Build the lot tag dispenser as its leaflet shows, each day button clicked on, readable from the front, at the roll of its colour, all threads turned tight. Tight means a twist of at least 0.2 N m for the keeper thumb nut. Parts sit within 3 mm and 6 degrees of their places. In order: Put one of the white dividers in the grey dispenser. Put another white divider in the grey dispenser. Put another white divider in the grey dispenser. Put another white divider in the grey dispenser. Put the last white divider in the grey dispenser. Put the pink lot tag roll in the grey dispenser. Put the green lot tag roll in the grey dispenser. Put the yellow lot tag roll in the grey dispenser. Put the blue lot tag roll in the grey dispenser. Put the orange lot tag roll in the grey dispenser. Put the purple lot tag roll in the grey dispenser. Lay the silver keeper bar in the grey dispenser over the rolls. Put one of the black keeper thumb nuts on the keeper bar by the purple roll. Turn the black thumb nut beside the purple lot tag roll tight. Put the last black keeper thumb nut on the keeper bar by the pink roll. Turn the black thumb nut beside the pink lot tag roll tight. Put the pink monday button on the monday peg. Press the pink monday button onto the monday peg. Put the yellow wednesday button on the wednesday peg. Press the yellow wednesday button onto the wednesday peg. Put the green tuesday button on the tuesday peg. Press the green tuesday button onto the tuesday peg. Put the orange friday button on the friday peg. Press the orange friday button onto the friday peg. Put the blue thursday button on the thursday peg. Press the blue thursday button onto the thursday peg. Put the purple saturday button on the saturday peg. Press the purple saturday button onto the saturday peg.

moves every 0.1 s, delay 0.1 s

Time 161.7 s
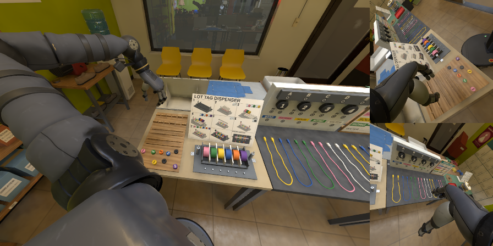C546 R632545266500600500572500569096t515488623i521606624m504606625r487607622l472604602e624535179 L464585368476597506406476523044t515483624i523424625m506424625r490460567l479461560e404522316 E546545

B563501517
B565501517
B565501519
B563501518
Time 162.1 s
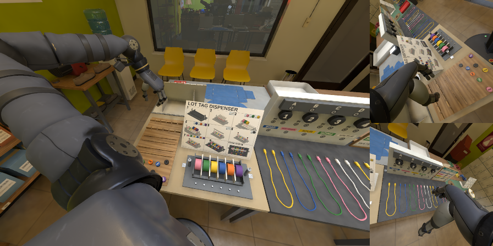C546 R632545266500600500572500569096t515488623i521606624m504606625r487607622l472604602e623535178 L464586368476597505406475523044t515483624i523424625m506424625r490460567l479461560e403522316 E546545

B557501516
B549501514
B539500511
B529500507
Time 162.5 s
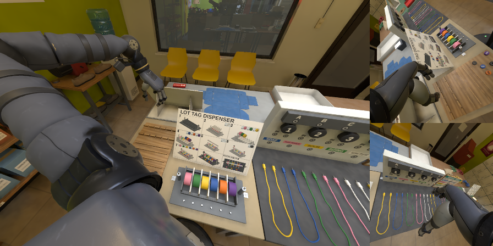C546 R632545266500600500572501569096t515488623i521606624m504606625r487607622l472604602e622535177 L464586368476597505406475523044t515483624i523424625m506424625r490460567l479461560e402522315 E546545

B516500505
B505500501
B500500492
B499500480
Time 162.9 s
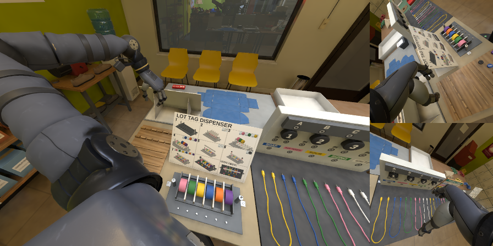C546 R632545266500600500572501569096t515488623i521606624m504606625r487607622l472604602e622535177 L464586368476597505406475523044t515483624i523424625m506424625r490460567l479461560e402522315 E546545

R500500498 B500500467
L503500501 B500500455
L504500501 B500500445
R501500498 B500500438
